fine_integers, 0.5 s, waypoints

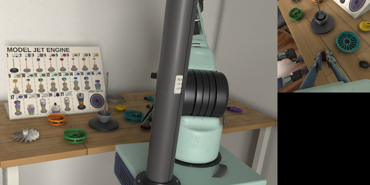R 551 -125 800, 12 48 -87, 97 -23 1, 16. Base. Camera -577 409 1300, 88 -38 -30, -37 -93 10
55113,-12464,80022,-21659,-17207,-5790,1634,0,0,0

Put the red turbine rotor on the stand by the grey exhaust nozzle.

57934,-5638,97308,-20829,-18030,-5656,0,0,0,0
